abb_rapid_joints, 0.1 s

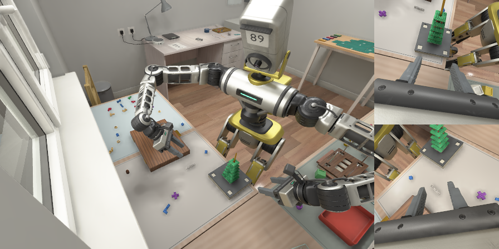R joints 93 44 -103 89 -41 78 -94, 401 -117 146, -44 55 -71, 78 62 0, 46. L joints 59 87 -64 120 -51 72 -77, 306 233 156, -14 -69 -71, -98 20 0, 60. Torso joints 342. Base. Camera 763 273 759, -54 -52 -66, -69 72 0
T_ROB_R: MoveAbsJ [93.4,44.4,-102.8,89.4,-41.5,78.4,-93.6], vmax, fine, tool0;
T_ROB_R: g_MoveTo 45.5;
T_ROB_L: MoveAbsJ [58.8,86.7,-64.3,120.4,-50.8,71.9,-76.8], vmax, fine, tool0;
T_ROB_L: g_MoveTo 59.9;
Set_torso [342.3];
Set_base [0.0,0.0,0.0];

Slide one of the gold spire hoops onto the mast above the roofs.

T_ROB_R: MoveAbsJ [92.4,52.2,-102.8,89.4,-42.3,76.7,-92.6], vmax, fine, tool0;
